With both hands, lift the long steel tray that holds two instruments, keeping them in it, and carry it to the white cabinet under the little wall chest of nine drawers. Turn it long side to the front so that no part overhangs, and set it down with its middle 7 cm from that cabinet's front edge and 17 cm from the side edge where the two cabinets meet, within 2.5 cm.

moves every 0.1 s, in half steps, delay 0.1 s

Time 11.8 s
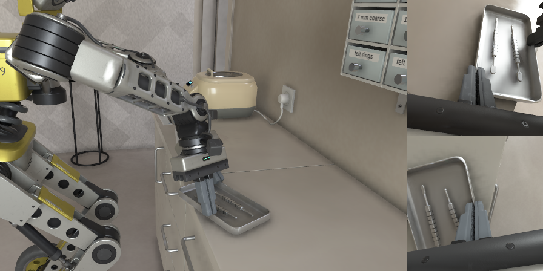C520 R512596410522594473422500437002e450512385 L519595445550561438422500437002e456544539

L501502503500500500522
hold
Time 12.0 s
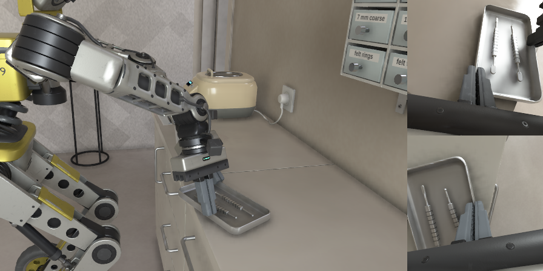C520 R512596410522594474422501437002e450512385 L519595445550561438422500437007e456544539

hold
hold
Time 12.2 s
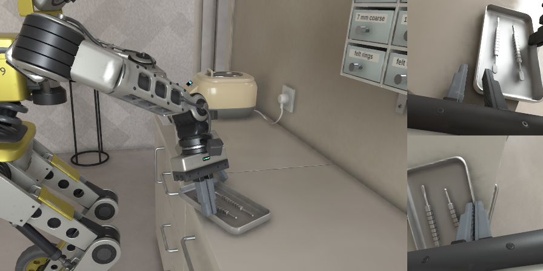C520 R512596410522594474422501437002e450512385 L519596445550561439422500437024e456544540

L499500497
hold
hold
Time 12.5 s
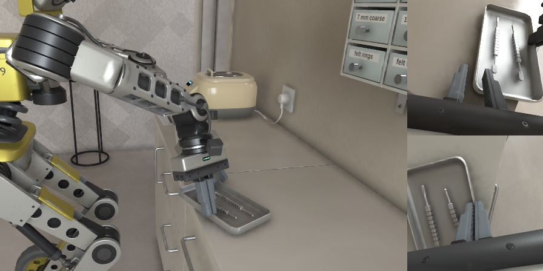C520 R512596410522594474422501437002e450512385 L519596445550561438422500437024e456544539

hold
L499480513
